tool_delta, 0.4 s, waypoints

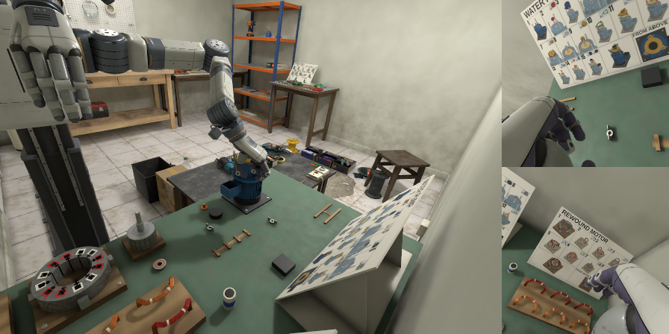R -281 108 388, 1 100 0, 59 0 -81, 96, tips 15 -12 123, 21 106 124, 4 106 125, -13 107 122, -28 104 102. L 27 380 617, 0 100 -1, -96 0 27, 14, tips 17 -25 106, 18 -65 107, 6 -43 74, -10 -40 65, -21 -39 59. Base. Camera 537, 3 48 88, 100 -6 0

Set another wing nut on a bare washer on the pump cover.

R500500500500500500500r500500500 L501450561500499439501t501499501i500497501m500500501r500500500l500500501 B500500500
